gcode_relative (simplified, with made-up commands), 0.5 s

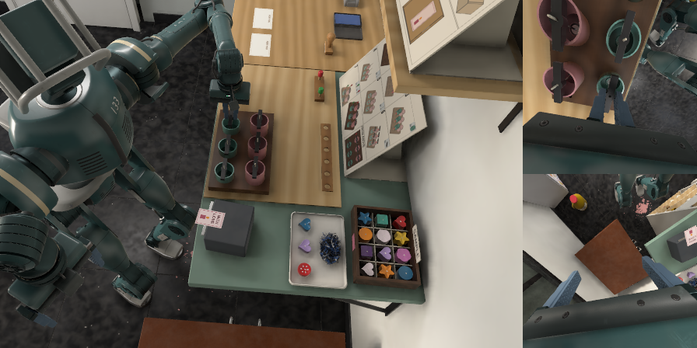R 356 -322 317, 0 0 -100, 0 100 0, 110. L 284 320 99, 0 0 -100, -91 -43 0, 16. Base. Camera 719 -362 1031, -23 49 -84, 88 48 4

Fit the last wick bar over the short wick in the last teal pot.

T2 G91 G1 X0.3 Y-0.1 Z-15.9 A0.0 B0.0 C0.0 S10.0
